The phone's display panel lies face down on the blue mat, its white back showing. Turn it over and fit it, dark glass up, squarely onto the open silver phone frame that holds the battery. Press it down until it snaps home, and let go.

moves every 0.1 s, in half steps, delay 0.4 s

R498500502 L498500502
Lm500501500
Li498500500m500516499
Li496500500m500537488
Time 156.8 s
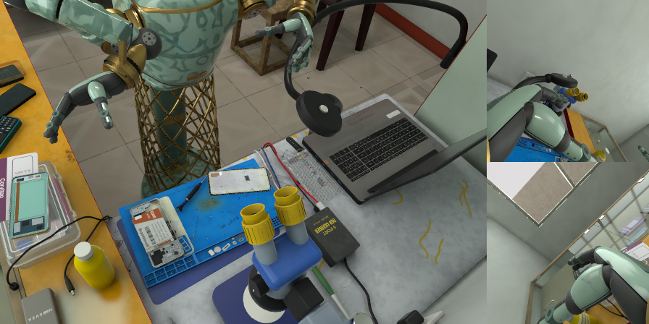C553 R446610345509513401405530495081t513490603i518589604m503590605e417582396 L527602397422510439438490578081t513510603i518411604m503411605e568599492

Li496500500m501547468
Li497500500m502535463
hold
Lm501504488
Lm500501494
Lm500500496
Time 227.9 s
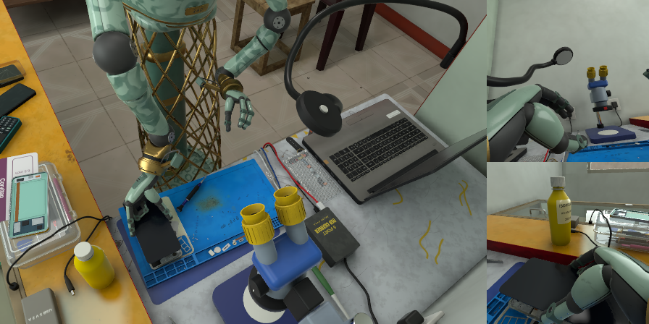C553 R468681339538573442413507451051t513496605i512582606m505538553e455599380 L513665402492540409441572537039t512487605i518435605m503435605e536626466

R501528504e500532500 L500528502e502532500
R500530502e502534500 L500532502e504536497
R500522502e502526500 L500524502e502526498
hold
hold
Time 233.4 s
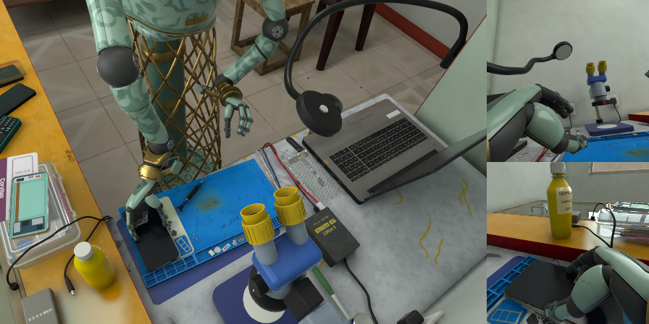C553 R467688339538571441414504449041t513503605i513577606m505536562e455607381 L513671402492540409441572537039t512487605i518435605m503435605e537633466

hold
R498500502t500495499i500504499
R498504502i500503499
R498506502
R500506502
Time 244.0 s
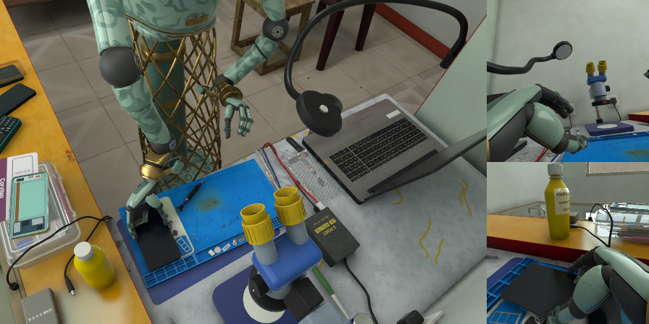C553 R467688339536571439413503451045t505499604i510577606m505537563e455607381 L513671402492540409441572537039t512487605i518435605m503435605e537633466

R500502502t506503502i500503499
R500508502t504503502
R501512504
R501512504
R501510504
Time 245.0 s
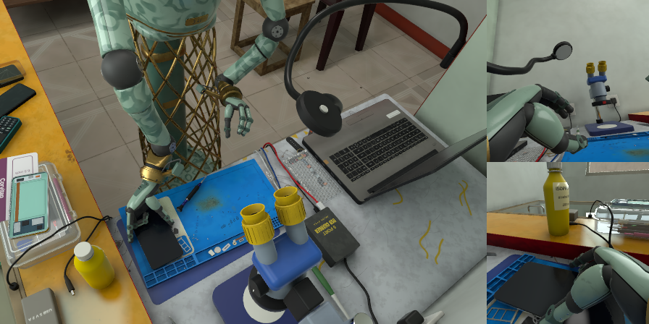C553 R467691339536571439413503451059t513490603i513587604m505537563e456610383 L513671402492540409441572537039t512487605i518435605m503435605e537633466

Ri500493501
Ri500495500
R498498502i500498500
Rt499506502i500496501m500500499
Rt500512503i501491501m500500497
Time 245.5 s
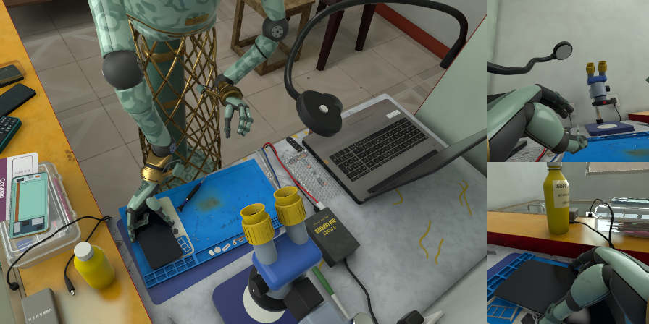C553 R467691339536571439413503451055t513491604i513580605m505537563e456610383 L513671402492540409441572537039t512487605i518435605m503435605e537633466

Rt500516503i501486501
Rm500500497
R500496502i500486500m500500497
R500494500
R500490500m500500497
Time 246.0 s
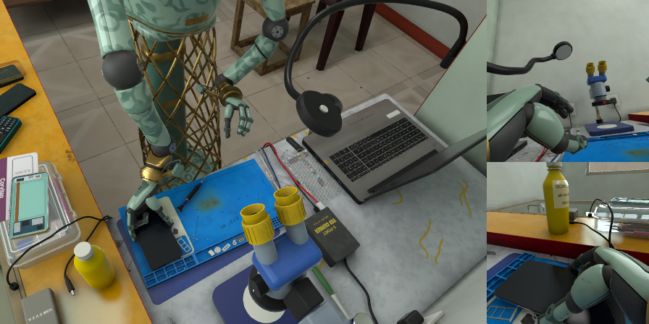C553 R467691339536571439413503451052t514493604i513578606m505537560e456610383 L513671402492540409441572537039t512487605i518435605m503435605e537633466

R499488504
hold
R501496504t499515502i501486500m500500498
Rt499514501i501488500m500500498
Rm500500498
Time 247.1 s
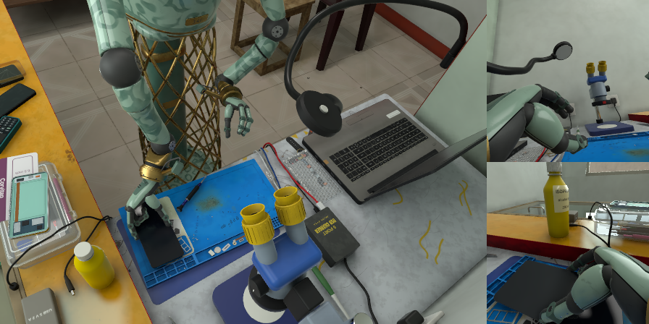C553 R467689339536571439413503451044t514498605i513572606m505537553e455608382 L513671402492540409441572537039t512487605i518435605m503435605e537633466

R498504502505500493500t500507501i501494500
R499500504502500498500t500501500i500501500
Rt500499500i499502500
Rt500497500i499503500
Rt500497499i499505500
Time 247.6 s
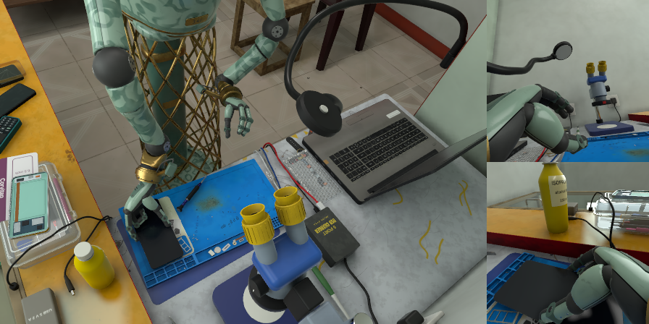C553 R466690339543570443414514452044t514497605i513571605m505538553e452607380 L513671402492540409441572537039t512487605i518435605m503435605e537633466

Rt500496499i499512500m500499502
Rt499496499i499519497m500499506
R498502500i499520495m500498506
Rt499498499i499515494m500499506
Rt500499500i500507497m500500504
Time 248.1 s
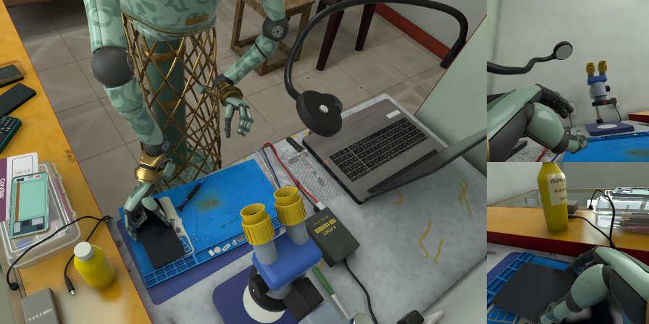C553 R466690339543570444414514452048t514494605i513573606m505538553e452607380 L513671402492540409441572537039t512487605i518435605m503435605e537633466

R501488504t500499500m500501503
R501466504i500499501
R499446510i500497501
R497434523
R496422533i500498501
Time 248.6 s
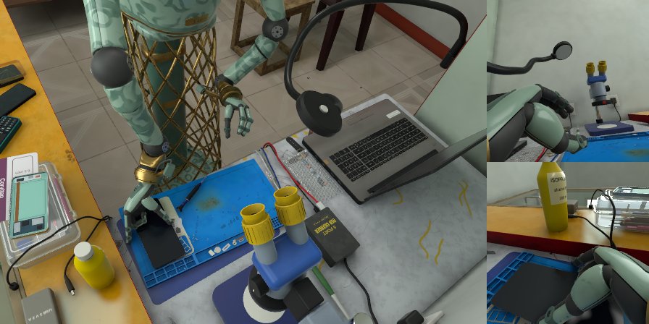C553 R466690339543570444414515452062t513490603i513593602m505536561e452606380 L513671402492540409441572537039t512487605i518435605m503435605e537633466

R495410541
R496414543
R499432534
R499456522
hold
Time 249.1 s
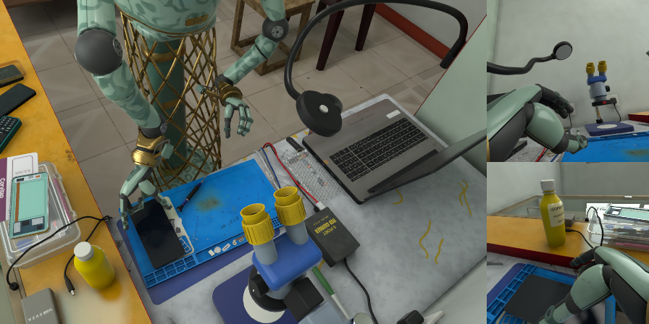C553 R465673344543570444414515452061t513490603i513590603m505537562e449589374 L513671402492540409441572537039t512487605i518435605m503435605e537633466

R501496504
R500500502
hold
hold
hold
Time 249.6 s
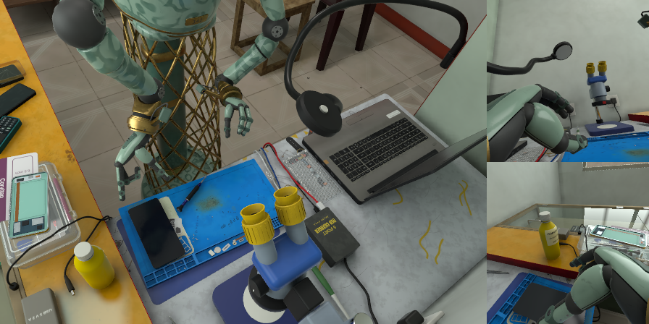C553 R465660350543570444414515452061t513490603i513589604m505537562e447581373 L513671402492540409441572537039t512487605i518435605m503435605e537633466

hold
hold
hold
hold
hold
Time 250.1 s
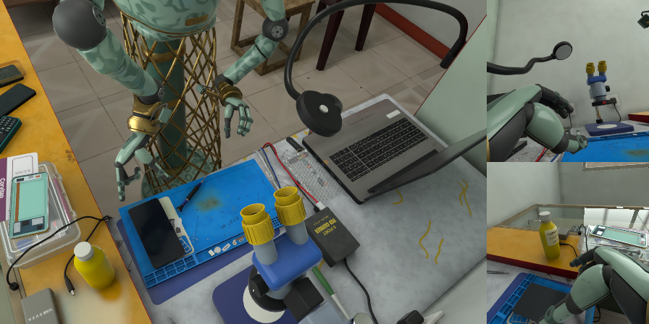C553 R465660350543570444414515452061t513490603i513589604m505537562e447581373 L513671402492540409441572537039t512487605i518435605m503435605e537633466

hold
hold
hold
hold
hold
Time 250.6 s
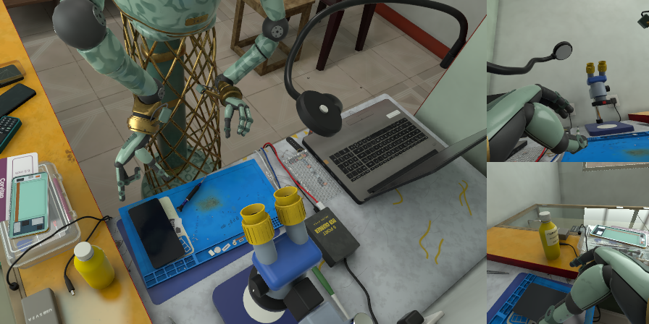C553 R465660350543570444414515452061t513490603i513589604m505537562e447581373 L513671402492540409441572537039t512487605i518435605m503435605e537633466

done
